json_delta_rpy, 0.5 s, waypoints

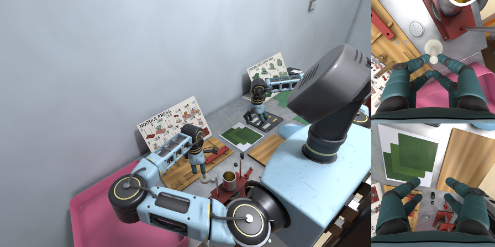R 442 -298 176, 0 0 -100, -98 -22 0, 46, tips 18 -31 131, 19 31 131, -19 31 131, -19 -31 131. L 403 135 182, 1 0 -100, -83 55 -1, 10, tips 19 14 130, 19 -12 131, -19 -7 130, -19 4 130. Base. Camera -33 374 832, 71 -36 -61, -56 -81 -17

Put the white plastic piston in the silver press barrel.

{"right": {"position": {"x": 0.0, "y": -0.3, "z": -0.1}, "rotation": {"roll": -0.1, "pitch": 0.0, "yaw": 0.0}, "grip": 0.42, "thumb": {"thumb_x": -0.2, "thumb_y": -0.4, "thumb_z": -0.5}, "index": {"index_x": 0.0, "index_y": 0.4, "index_z": 0.1}, "middle": {"middle_x": 0.0, "middle_y": -0.1, "middle_z": 0.1}, "ring": {"ring_x": 0.0, "ring_y": 0.3, "ring_z": 0.0}}, "left": {"position": {"x": -73.5, "y": -64.7, "z": 91.7}, "rotation": {"roll": 0.3, "pitch": 0.2, "yaw": -26.1}, "grip": 0.00, "thumb": {"thumb_x": 0.0, "thumb_y": -12.2, "thumb_z": -4.6}, "index": {"index_x": 0.0, "index_y": 18.2, "index_z": -8.2}, "middle": {"middle_x": 0.0, "middle_y": 16.6, "middle_z": -9.0}, "ring": {"ring_x": 0.0, "ring_y": -17.0, "ring_z": -9.2}}, "base": {"forward": 0.1, "left": -0.1, "turn_left": 0.0}}
